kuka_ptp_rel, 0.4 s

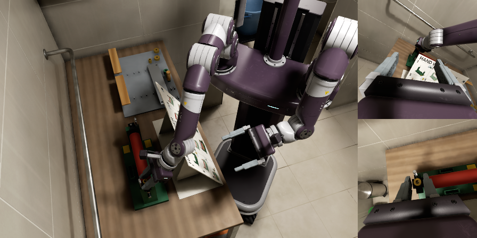R joints -8 37 39 67 -71 33 -66, 603 -232 190, 43 -46 -78, -72 -70 1, 32. L joints -3 -3 52 114 -51 -60 -145, 447 16 343, 63 -71 -32, -63 -70 34, 94. Torso joints 803. Base. Camera 942 119 1170, -52 -31 -80, -47 88 -3

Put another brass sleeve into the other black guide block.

R: PTP_REL {A1 -0.13, A2 -0.66, A3 -0.02, A4 0.57, A5 0.21, A6 0.11, A7 -0.12}
L: PTP_REL {A1 0.00, A2 -0.03, A3 0.04, A4 0.04, A5 0.03, A6 -0.03, A7 -0.05}
